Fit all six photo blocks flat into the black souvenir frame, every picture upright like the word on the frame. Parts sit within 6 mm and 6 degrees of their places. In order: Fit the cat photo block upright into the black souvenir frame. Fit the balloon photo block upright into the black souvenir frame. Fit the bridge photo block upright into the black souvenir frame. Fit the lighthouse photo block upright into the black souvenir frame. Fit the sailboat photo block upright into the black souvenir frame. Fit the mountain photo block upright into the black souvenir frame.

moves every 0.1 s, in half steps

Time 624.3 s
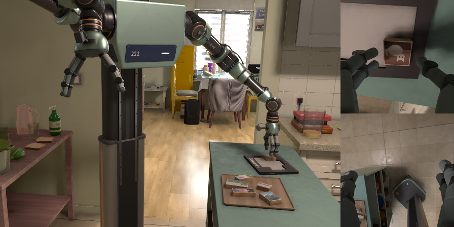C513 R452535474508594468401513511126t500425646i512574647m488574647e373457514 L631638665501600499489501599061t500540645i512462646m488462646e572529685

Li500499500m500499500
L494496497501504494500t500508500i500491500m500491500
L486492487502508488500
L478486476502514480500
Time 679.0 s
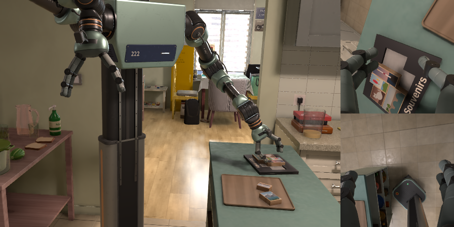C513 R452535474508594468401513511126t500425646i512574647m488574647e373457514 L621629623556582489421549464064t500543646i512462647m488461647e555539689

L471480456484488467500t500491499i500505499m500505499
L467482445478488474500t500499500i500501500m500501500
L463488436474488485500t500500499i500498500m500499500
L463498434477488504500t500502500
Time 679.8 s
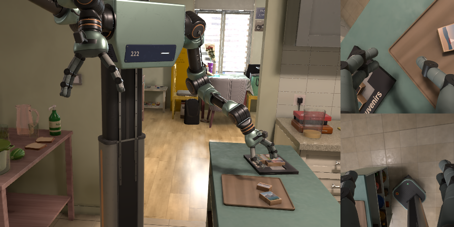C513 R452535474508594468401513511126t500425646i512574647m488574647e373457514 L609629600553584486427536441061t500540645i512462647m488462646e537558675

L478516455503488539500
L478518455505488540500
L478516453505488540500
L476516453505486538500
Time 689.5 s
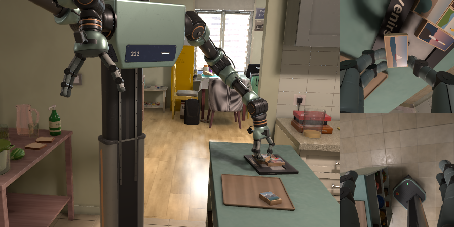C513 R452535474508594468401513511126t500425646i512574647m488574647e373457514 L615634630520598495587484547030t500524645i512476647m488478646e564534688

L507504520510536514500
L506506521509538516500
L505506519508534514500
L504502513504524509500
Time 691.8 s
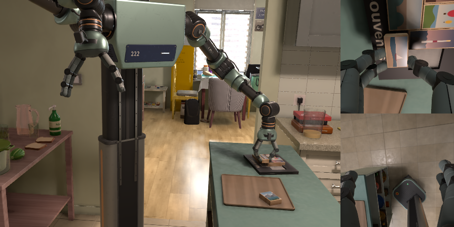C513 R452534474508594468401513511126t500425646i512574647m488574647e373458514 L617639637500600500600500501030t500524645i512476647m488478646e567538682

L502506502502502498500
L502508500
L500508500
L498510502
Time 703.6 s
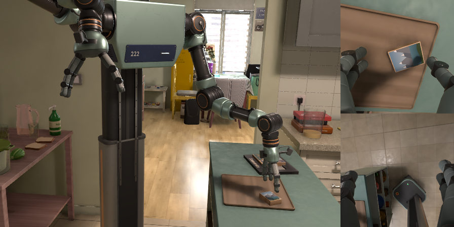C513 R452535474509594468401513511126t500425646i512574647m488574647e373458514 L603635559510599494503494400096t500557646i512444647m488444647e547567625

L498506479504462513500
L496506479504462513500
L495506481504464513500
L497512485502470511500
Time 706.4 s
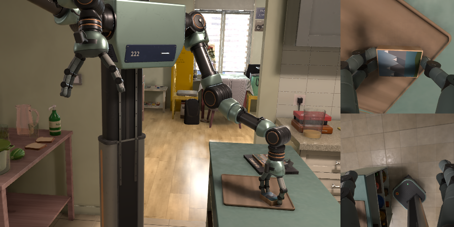C513 R452535474509594468401513511126t500425646i512574647m488574647e373458514 L602646554500600500536500407066t500544646i512461647m488462647e553562611

L499496504
L499486504t500488499i500509499m500510499
L499474504498502500500
L504460511497508493500
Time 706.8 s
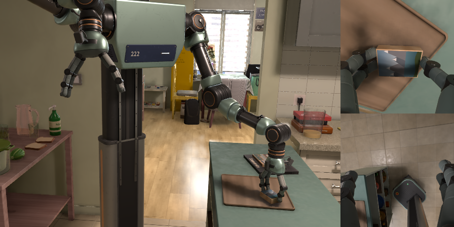C513 R452535474508594468401513511126t500425646i512574647m488574647e373458514 L602642554500600499535499406065t500544646i512462647m488462647e552562613

L508454524494514487500
L510462536491520480500
L512474545490526476500
L514484545491528474500
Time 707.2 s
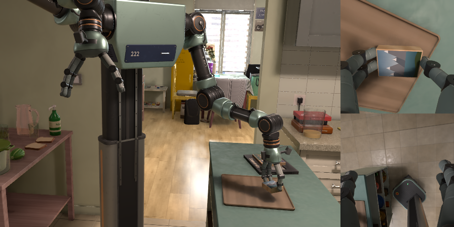C513 R452535474509594468401513511126t500425646i512574647m488574647e373458514 L604636561514599493519490402065t500544646i512462647m488462647e547566625

L514486543493528472500
L514488545493526470500
L514488543493526470500
L516488546496526469500
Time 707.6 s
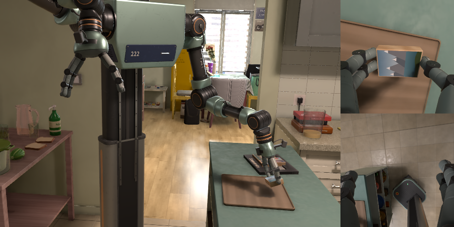C513 R452535474509594468401513511126t500425646i512574647m488574647e373458514 L608633570532593484497484401065t500544646i512462647m488462647e542568640

L514486543498526469500
L514486545499524469500
L514486545499524469500
L514488545500524467500
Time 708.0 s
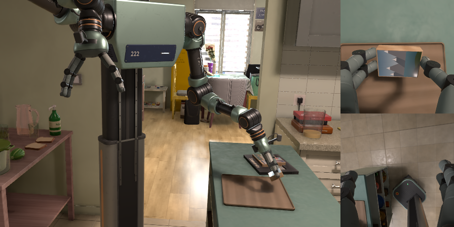C513 R452535474509594468401513511126t500425646i512574647m488574647e373458514 L611630578548584476477486404065t500544646i512462647m488462647e538566654

L514488545500524465500
L514488543502522466500
L516488546504522466500
L516490546510520469500
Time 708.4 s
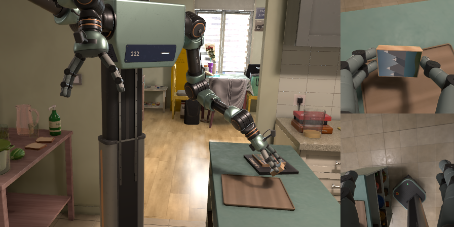C513 R452535474509594468401513511126t500425646i512574647m488574647e373458514 L615628587562572469459496409065t500544646i512462647m488462647e536563666

L517492550517520473500
L518496548524518480500
L519498550531518485500
L520502548531520496500
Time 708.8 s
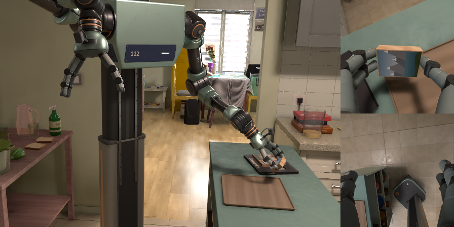C513 R452535474509594468401513511126t500425646i512574647m488574647e373457514 L619627597568569473448518417065t500544646i512462647m488462647e537559673

L520504548531520506500
L520506546530520514500
L518508544527520519500
L519510542527522521500
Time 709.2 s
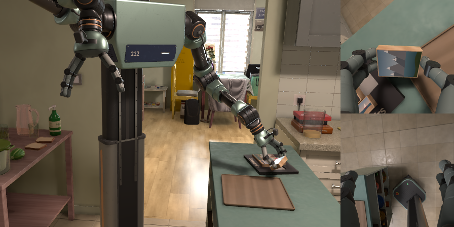C513 R452535474509594468401513511126t500425646i512574647m488574647e373457514 L623629606556580479434528430065t500544646i512462647m488462647e547553679

L519508542524524523500
L519508542522524522500
L519508542522524522500
L519508542522524522500
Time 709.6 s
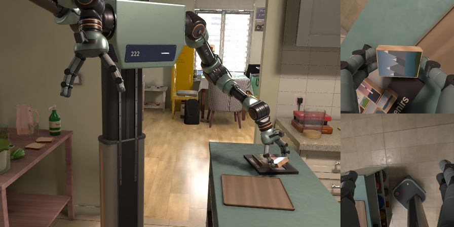C513 R452535474508594468401513511126t500425646i512574647m488574647e373458514 L626632614540590484419526447065t500544646i512462647m488462647e559545681

L517508542520526522500
L519510542520528524500
L519510542518528526500
L519510542516528525500
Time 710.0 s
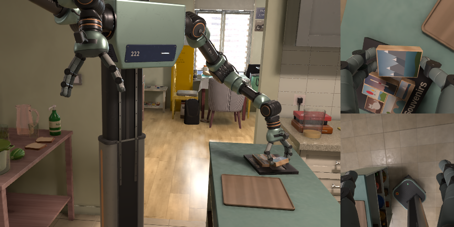C513 R452535474508594468401513511126t500425646i512574647m488574647e373458514 L630634623521597491407517467065t500544646i512462647m488462647e566542678

L519510542516528525500
L519510540514528525500
L517510538512526525500
L513514531509522518500
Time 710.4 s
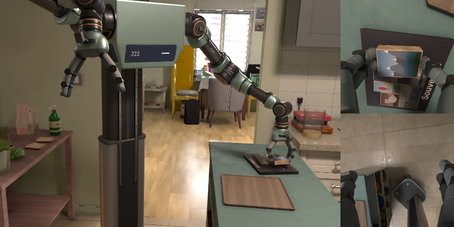C513 R452534474508594468401513511126t500425646i512574647m488574647e373458514 L633637631503600498401502486065t500544646i512462647m488462647e571543672

L507516520506514511500
L500512510
L499502504502502502500
hold
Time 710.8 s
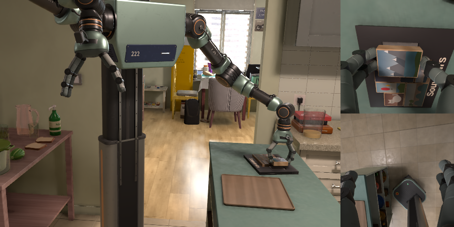C513 R452534474508594468401513511126t500425646i512574647m488574647e373458514 L634639633499600500400499491065t500544646i512462647m488462647e572545667

hold
L498498500500500498500
L500498500501500494500
L500500502502500490500
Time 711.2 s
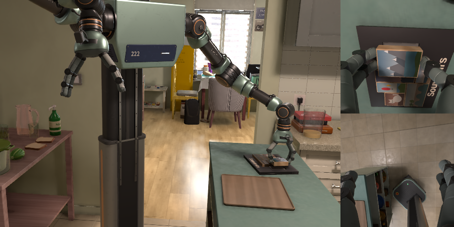C513 R452534474508594468401513511126t500425646i512574647m488574647e373458514 L634639632501600500400501491065t500544646i512462647m488462647e572545667

L500502502502500490500
L498506502
L496510499499500496500
L496510501499500496500
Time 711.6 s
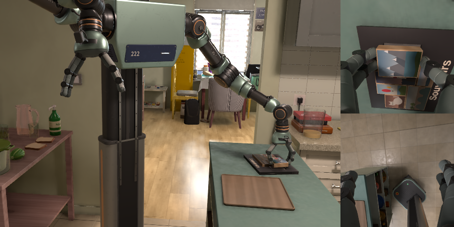C513 R452534474508594468401513511126t500425646i512574647m488574647e373458514 L634641632505600500401505491065t500544646i512462647m488462647e570546668

L493508503501500496500
L493506505
L493506505
L495506503
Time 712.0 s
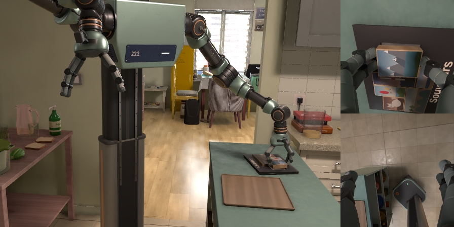C513 R452534474508594468401513511126t500425646i512574647m488574647e373458514 L633643633507600501401507491065t500544646i512462647m488462647e569547669

L494504501
hold
L496500501499500504500
L500502502499500508500
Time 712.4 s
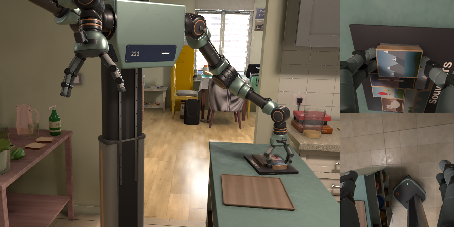C513 R452534474508594468401513511126t500425646i512574647m488574647e373458514 L633644633505600501401505491065t500544645i512462647m488462647e569547668

L502506500498500510500
L502508500499500508500
L500506500499500506500
hold
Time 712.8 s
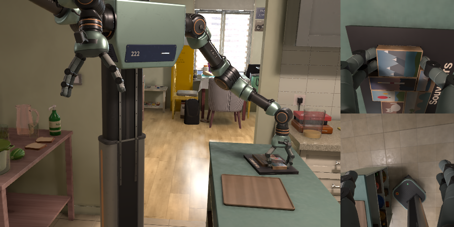C513 R452535474508594468401513511126t500425646i512574647m488574647e373458514 L633645633500600500400500491065t500544645i512462647m488462647e571548664

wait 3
Lt500494500i500505500m500505500
Lt500499500i500500501m500500501
L500502502t500501500i500498500m500498500
L500502502t500503500i500497500m500497500
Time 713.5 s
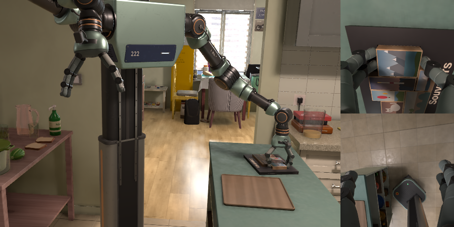C513 R452535474509594468401513511126t500425646i512574647m488574647e373458514 L633645633500600500400500491067t500545646i512461647m488461647e571548664

Lt500504500i500496500m500496500
Lt500508500i500489500m500489500
Lt500505500i500487500m500487500
Lt500502500i500487500m500487500
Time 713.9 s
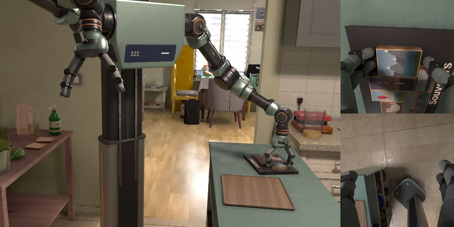C513 R452535474509594468401513511126t500425646i512574647m488574647e373458514 L633645633500600500400500491081t500552646i512454647m488454647e571548664

Lt500499500i500491499m500490499
Li500493499
L502494502
L500482502i500498500m500498500
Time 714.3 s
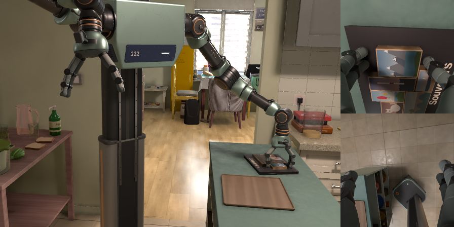C513 R452535474508594468401513511126t500425646i512574647m488574647e373458514 L633645633500600500400500491089t500551646i512445646m488445646e571548664

L500470502i500503500m500503500
L498462502i500505501m500505501
L498468500
L498480502
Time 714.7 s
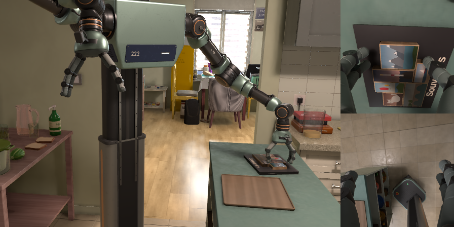C513 R452534474508594468401513511126t500425646i512574647m488574647e373458514 L633639633500600500400500491086t500551646i512448647m488448647e572545669

L498494500i500502500m500502500
hold
hold
hold
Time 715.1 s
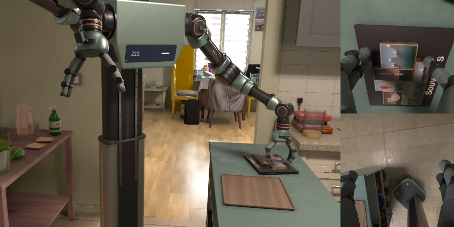C513 R452535474508594468401513511126t500425646i512574647m488574647e373458514 L633638633500600500400500491084t500551646i512450647m488450647e572544669

L494488487498500491500t500505500i500495500m500495500
L487476469493500482500t500513500i500487500m500487500
L480464452489500474500t500521500i500479500m500479500
L476458441485500469500t500518500i500482500m500482500
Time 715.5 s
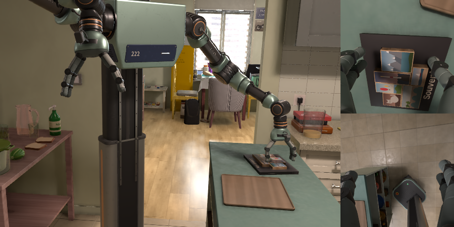C513 R452534474508594468401513511126t500425646i512574647m488574647e373458514 L632635627510599496401510491109t500564646i512438647m488438647e570542675

L473456434484500467500i500488500m500489500
L472456432482500464500t500505500i500496500m500496500
L473458434482500464500i500499500
L473458434482500466500
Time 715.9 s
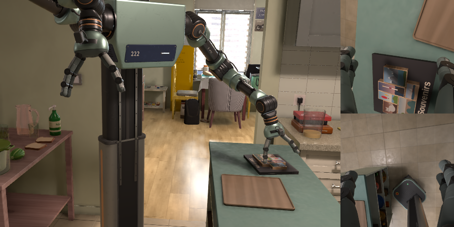C513 R452534474508594468401513511126t500425646i512574647m488574647e373457514 L627626613535593485406533488126t500576646i512426647m488426647e565540682

L475456435484500467500
L476456433484500465500
L476456433484500465500
L477458437484500467500
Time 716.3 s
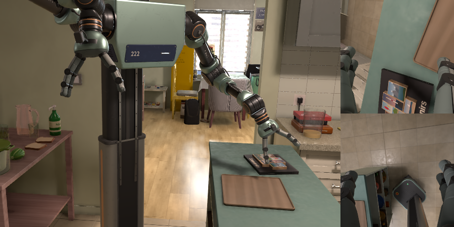C513 R452535474508594468401513511126t500425646i512574647m488574647e373457514 L623617599555580475416552483126t500576646i512426647m488426647e555548681

L481462446485500471500
L487472461490500476500
L491484480494500487500
L497494493
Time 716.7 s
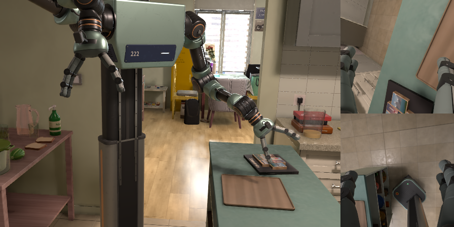C513 R451535474509594468401513511126t500425646i512574647m488574647e373457514 L620611590567568470426564479126t500576646i512426647m488426647e544555676

hold
hold
hold
hold
L497500504
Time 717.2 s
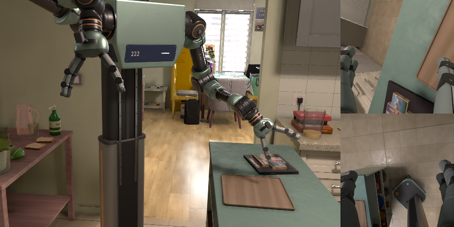C513 R452535474508594468401513511126t500425646i512574647m488574647e373458514 L620611590567567469426564479126t500576646i512426647m488426647e544555676

hold
hold
hold
hold
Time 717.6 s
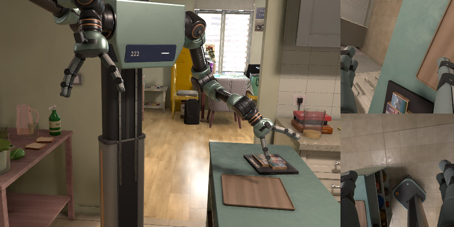C513 R452535474509594468401513511126t500425646i512574647m488574647e373457514 L620611590567567469426564479126t500576646i512426647m488426647e544555676

hold
hold
hold
hold
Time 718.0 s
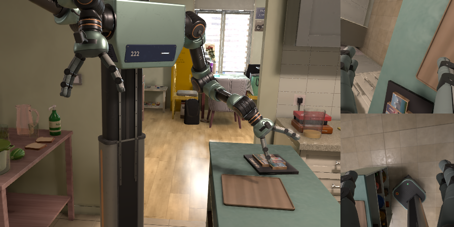C513 R452535474508594468401513511126t500425646i512574647m488574647e373458514 L620611590567567469426564479126t500576646i512426647m488426647e544555676

done
